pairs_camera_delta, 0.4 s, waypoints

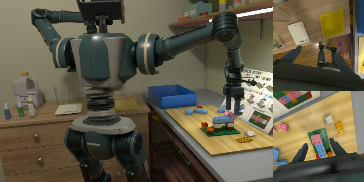R 462 91 1053, 4 97 23, 3 23 -97, 73. L -279 -253 1424, 4 97 23, 95 3 -32, 110. Base. Camera 465, -4 -97 -23

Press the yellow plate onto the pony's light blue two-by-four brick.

R: position x=+5 y=+6 z=-66 rotation rx=+0.8 ry=+32.8 rz=+7.5 | L: position x=+0 y=+0 z=+0 | base forward=+0 left=+0 turn_left=+0.0
